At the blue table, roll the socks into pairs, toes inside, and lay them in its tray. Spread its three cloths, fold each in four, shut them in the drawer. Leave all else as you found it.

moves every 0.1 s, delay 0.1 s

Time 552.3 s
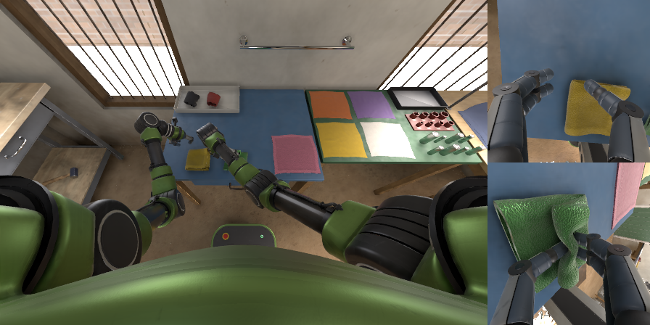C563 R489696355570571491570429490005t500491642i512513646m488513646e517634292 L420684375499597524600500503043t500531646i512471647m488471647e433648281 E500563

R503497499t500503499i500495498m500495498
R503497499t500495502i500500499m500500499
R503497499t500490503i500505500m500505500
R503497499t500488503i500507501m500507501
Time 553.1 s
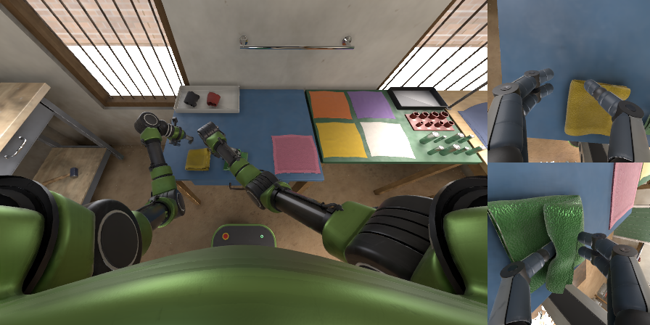C563 R491694355570571491570429490028t500476646i512521647m488521647e519635291 L420684375499597524600500503043t500531646i512471647m488471647e433648281 E500563

R503497498
R503497498t500496500i500505500m500505500
R503497499i500503500m500503500
R504497499t500495500i500505500m500505500
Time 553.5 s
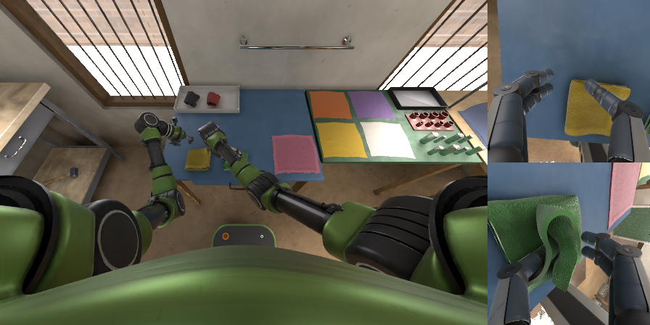C563 R491693355570571491570429490037t500473646i512526647m488526647e519635291 L420684375499597524600500503043t500531646i512471647m488471647e433648281 E500563

R504497499t500497500i500503500m500503500
R504497499t500495500i500506500m500506500
R503496499t500497500i500503500m500503500
R503496498t500494500i500506500m500506500
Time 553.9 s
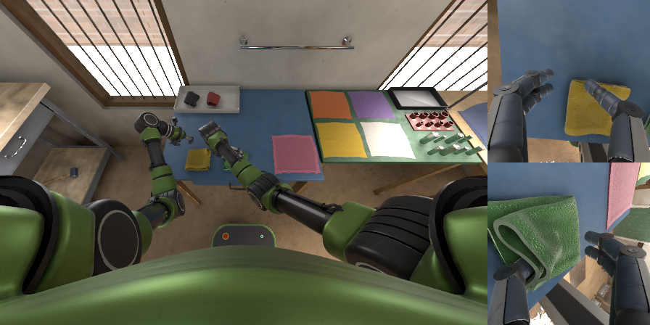C563 R492693355570571491570429491046t500468646i512531647m488531647e520636291 L420684375499597524600500503043t500531646i512471647m488471647e433648281 E500563

R503497498
hold
hold
hold
hold
